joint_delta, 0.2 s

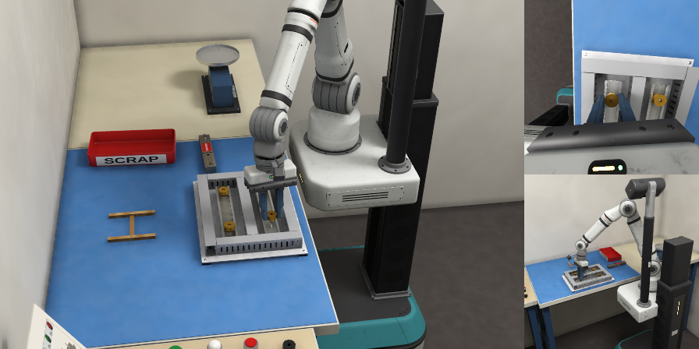R joints -57 18 117 8 39 -49, 303 404 914, -2 14 -99, 99 16 0, 24. Torso joints 431. Base. Camera 529 1731 1959, -12 -81 -57, -99 15 0

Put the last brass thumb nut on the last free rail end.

R501502500500498499476
